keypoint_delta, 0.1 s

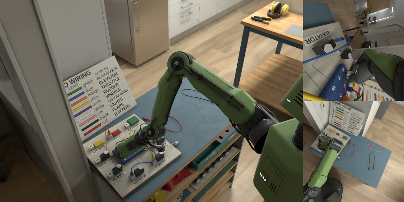R -175 995 797, -42 75 51, -76 1 -65, 1, tips 15 36 124, 16 59 125, 7 45 63, -10 43 55. Base. Camera 1941, -3 66 75, 100 4 0

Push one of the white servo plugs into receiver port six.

R498502501499500496505501502t501510497i501491497m500500500r500500500 B500500500
